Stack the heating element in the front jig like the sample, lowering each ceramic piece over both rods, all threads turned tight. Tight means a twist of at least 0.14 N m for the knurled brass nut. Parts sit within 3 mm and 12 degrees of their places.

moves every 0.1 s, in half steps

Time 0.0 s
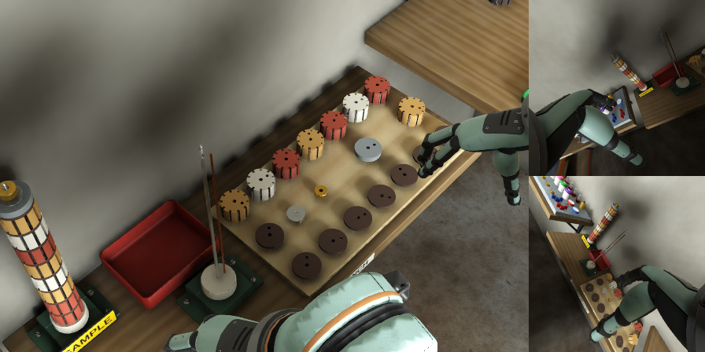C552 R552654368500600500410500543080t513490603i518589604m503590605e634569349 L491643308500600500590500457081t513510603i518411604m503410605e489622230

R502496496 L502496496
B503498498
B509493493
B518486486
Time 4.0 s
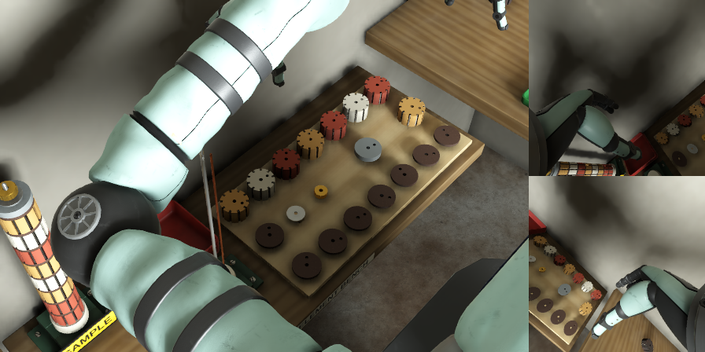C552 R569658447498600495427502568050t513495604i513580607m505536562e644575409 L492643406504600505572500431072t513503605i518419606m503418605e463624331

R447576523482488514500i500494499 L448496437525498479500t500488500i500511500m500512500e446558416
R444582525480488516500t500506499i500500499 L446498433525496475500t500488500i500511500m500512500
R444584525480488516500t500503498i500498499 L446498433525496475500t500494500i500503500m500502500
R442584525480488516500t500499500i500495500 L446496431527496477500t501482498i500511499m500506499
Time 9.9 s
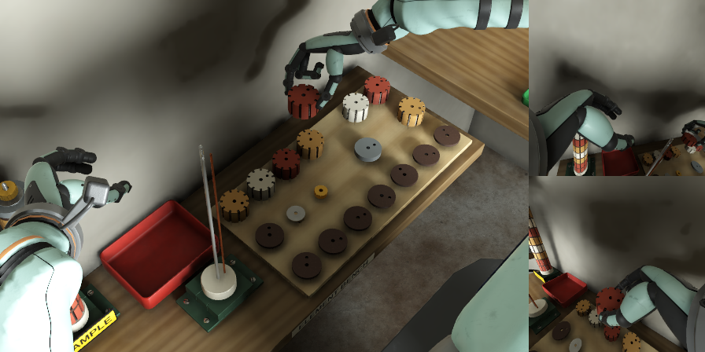C552 R509684432465577447416499555025t513513604i512564605m505537553e617646434 L455641362551557564578500437040t513487604i518435605m504434605e462667264

R466422435498510500500
R466424435500510500500
R466424435500510500500
R466422435498510502500
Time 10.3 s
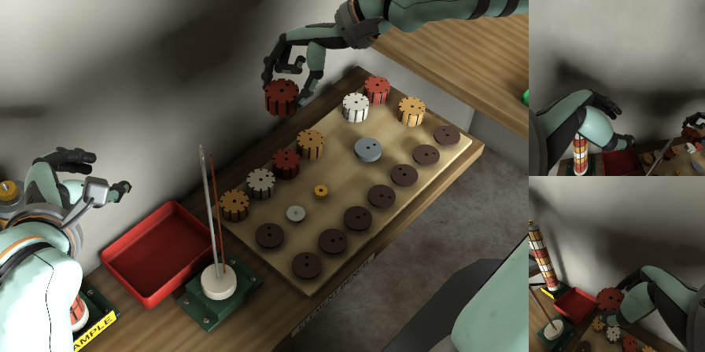C552 R502670420461577450420500560025t513513604i512564605m505538553e610641437 L455641362551557564578500437040t513487604i518435605m504434605e462667264

R466422437498510502500
R466424437498510500500
R466424435498510500500
R466424435500510500500
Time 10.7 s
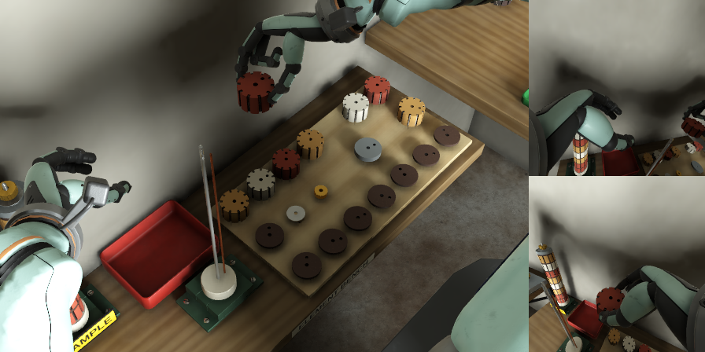C552 R494653406457577452425500567025t513513604i512564605m505538553e595636438 L455641362551557564578500437040t513487604i518435605m504434605e462667264

R465430431500510500500e412470493
R461444426500508502500
R458470422500504502500
R459494424500502500500
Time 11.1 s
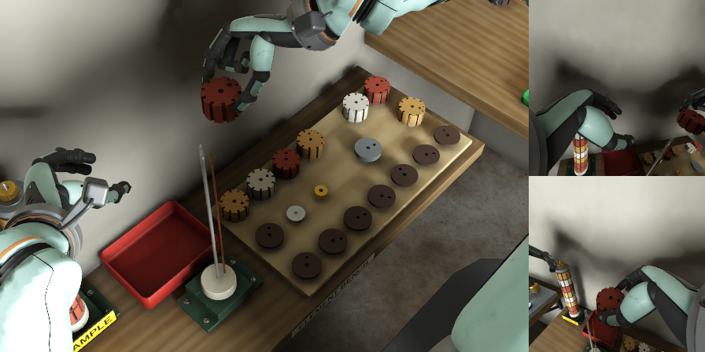C552 R483640388454577456430499572025t513513604i512564605m505538553e576630435 L455641361551557564578500437040t513487604i518435605m504434605e462666264

R471508442
R484514466
R496508485
hold
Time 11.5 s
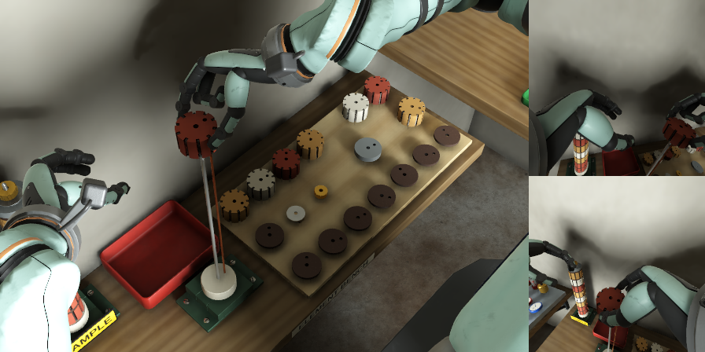C552 R478643379454577456430500572025t513513604i512564605m505538553e567631431 L455641361551557564578500437040t513487604i518435605m504434605e462666264

hold
hold
hold
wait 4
R504498501
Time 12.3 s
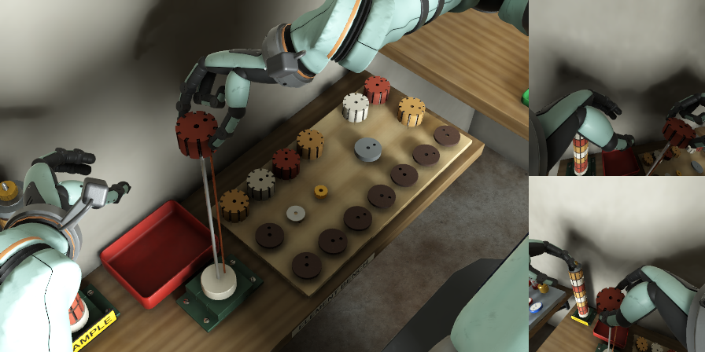C552 R478643379454577456430500572025t513513604i512564605m505538553e567631431 L455641361551557564578500437040t513487604i518435605m504434605e462666264

hold
R504498501
hold
R504496501
hold
R504496501
